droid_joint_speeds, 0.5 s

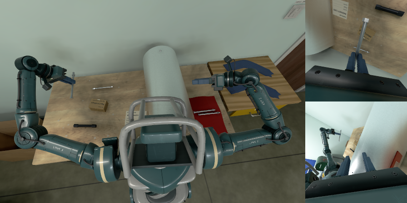R joints 97 89 -53 122 -37 65 21, 327 -216 1190, 34 84 -42, 57 -54 -62, 37. L joints 126 68 -98 73 118 -103 11, 465 420 1109, 19 -40 -90, 9 92 -39, 8. Torso joints 305. Base. Camera -54 28 1728, 48 -5 -87, -11 -99 -1

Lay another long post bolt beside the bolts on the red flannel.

[0.26, -0.14, -0.18, 0.16, -0.24, -0.30, 0.51, 0.66, 0.11, 0.00, 0.10, 0.70, 0.29, 0.51, 0.65, 1.00, -0.001, 0.000, 0.000, 0.000]
